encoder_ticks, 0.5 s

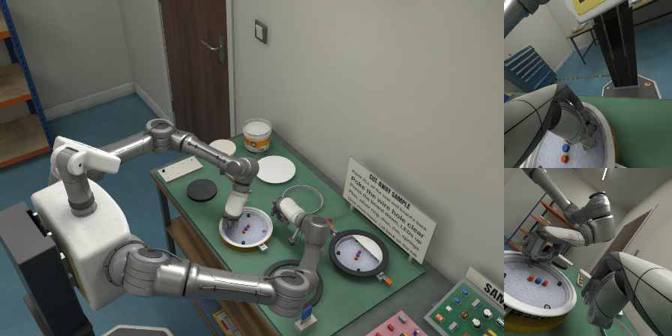R joints 60 54 -81 75 -5 50 69, 667 -119 85, 5 61 -79, 7 78 62, 0, tips 22 47 87, 19 52 134, 7 47 81, -11 44 71. L joints 77 28 -72 89 117 -83 -71, 529 -22 44, -4 12 -99, 83 56 3, 0, tips 18 -39 122, 19 -63 124, 7 -48 71, -11 -45 63. Torso joints 660. Base. Camera -202 -1000 1402, 49 57 -66, 76 -65 0
2728,2667,1129,2900,1996,2611,2835,0,22,47,87,19,52,134,7,47,81,-11,44,71,2928,2367,1223,3063,3374,1106,1237,0,18,-39,122,19,-63,124,7,-48,71,-11,-45,63,660,0,0,2048

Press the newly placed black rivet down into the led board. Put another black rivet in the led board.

2727,2665,1129,2898,1995,2611,2834,0,23,47,86,19,52,135,7,47,81,-11,44,71,2922,2367,1221,3063,3369,1109,1234,1,18,-42,121,20,-60,122,7,-48,71,-11,-45,63,660,0,0,2048
